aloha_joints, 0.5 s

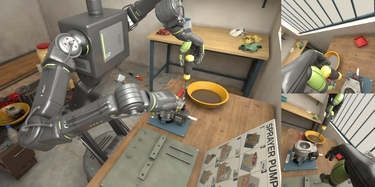R joints 37 55 -24 111 99 -70 -21, 435 -183 1041, -2 34 -94, 49 82 28, 46, tips 15 16 124, 24 77 126, 6 77 125, -10 40 66, -21 39 59. L joints 128 4 -109 92 99 -98 125, 458 11 1149, -1 0 -100, -68 -73 0, 46, tips 15 -16 124, 21 -77 125, 4 -77 125, -12 -78 122, -27 -80 109. Torso joints 453. Base. Camera 604 -639 1476, -40 70 -60, 87 48 -2
[2.240, 0.070, -1.902, 1.609, 1.726, -1.709, 2.187, 0.48, 0.015, -0.016, 0.124, 0.021, -0.077, 0.125, 0.004, -0.077, 0.125, -0.012, -0.078, 0.122, -0.027, -0.080, 0.109, 0.647, 0.967, -0.414, 1.942, 1.734, -1.215, -0.362, 0.48, 0.015, 0.016, 0.124, 0.024, 0.077, 0.126, 0.006, 0.077, 0.125, -0.010, 0.040, 0.066, -0.021, 0.039, 0.059, 0.453, 0.000, 0.000, 0.000]

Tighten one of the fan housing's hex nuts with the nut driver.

[2.145, -0.098, -1.940, 1.217, 1.986, -2.014, 2.665, 0.47, 0.015, -0.017, 0.124, 0.021, -0.077, 0.125, 0.004, -0.077, 0.125, -0.013, -0.078, 0.121, -0.027, -0.080, 0.109, 0.646, 0.968, -0.413, 1.946, 1.733, -1.213, -0.359, 0.49, 0.015, 0.016, 0.124, 0.024, 0.077, 0.126, 0.006, 0.077, 0.125, -0.010, 0.040, 0.065, -0.021, 0.039, 0.059, 0.453, 0.000, 0.000, 0.000]
